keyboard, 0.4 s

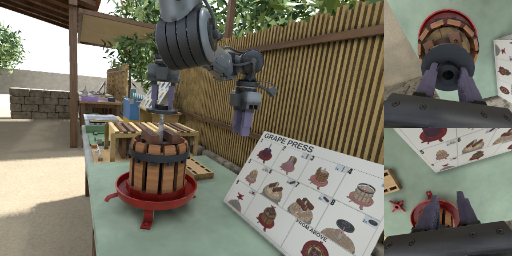R 166 117 683, 0 100 0, 35 0 -94, 34. L -89 61 700, 0 100 -1, 100 0 -5, 40. Base. Camera 396, 2 18 98, 100 -9 0

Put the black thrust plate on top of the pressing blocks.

L> f21 x11
